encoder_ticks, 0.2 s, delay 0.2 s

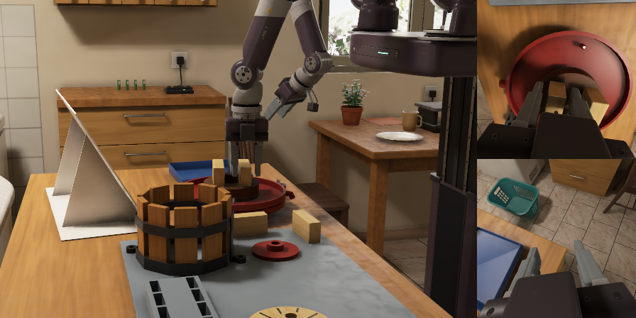R joints 55 36 64 103 0 -67 0, 243 -455 165, 38 -57 -73, -82 -57 1, 54. L joints -26 58 32 68 -1 22 106, 445 2 110, 0 1 -100, 99 -17 0, 42. Torso joints 961. Base. Camera 782 1371 465, -22 -95 -23, -97 22 1
2678,2458,2777,3224,2052,1288,2043,54,1753,2709,2416,2818,2042,2299,3260,42,961,0,0,2048

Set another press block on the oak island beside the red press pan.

2678,2458,2777,3223,2052,1288,2043,54,1753,2710,2416,2817,2042,2298,3260,2,961,0,0,2048
